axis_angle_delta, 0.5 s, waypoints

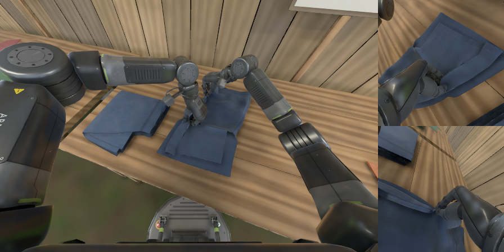R 635 -91 832, 6 8 -99, 66 74 10, 0, tips 15 40 125, 22 49 125, 7 50 125, -12 47 121, -28 49 109. L 470 -1 825, 19 32 -93, 46 81 37, 7, tips 15 -35 125, 21 -58 126, 4 -57 126, -12 -59 122, -28 -59 109. Base. Head 0 47. Camera 147 -1 1263, 56 0 -83, 0 -100 0

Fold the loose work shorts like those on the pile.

right position: 0.0 0.0 0.0; gripper: 0.0; thumb: 0.6 4.2 -2.4; index: -0.3 -2.4 -1.2; middle: -0.2 -1.2 -0.7; ring: 0.0 0.0 0.0; little: 0.0 0.0 0.0
left position: 0.1 0.1 -0.1; gripper: 0.0; thumb: 0.0 -0.5 -0.1; index: 0.0 1.0 -0.2; middle: 0.0 1.0 -0.1; ring: 0.0 0.9 0.0; little: 0.1 1.1 0.0
base: 0.0 0.0 0.0
head: 0.1 0.0
